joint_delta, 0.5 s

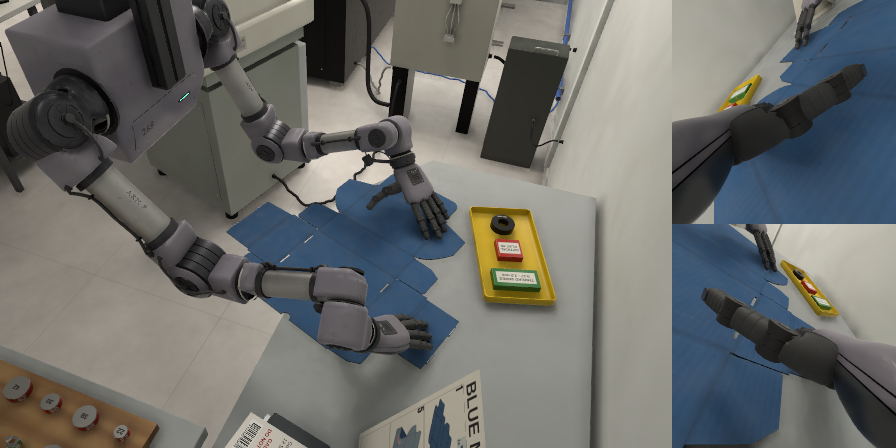R joints 32 -3 78 27 -87 -51, 608 -163 790, 0 -1 -100, 56 83 -1, 96, tips 120 30 46, 30 140 101, 5 154 100, -20 142 101, -44 122 86. L joints 16 7 98 31 -81 -35, 553 235 781, 5 -3 -100, -78 63 -6, 96, tips 120 -30 46, 30 -143 98, 5 -159 95, -20 -145 97, -44 -122 86. Torso joints 391. Base. Camera 719 -696 1695, -26 66 -71, 93 37 1

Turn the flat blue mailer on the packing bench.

R578404341423520424500t500500500i500495504m500495506r500503497l500499500 L407612576533533614494t500500501i499510510m500507508r501510510l500500500 T499 B500500500
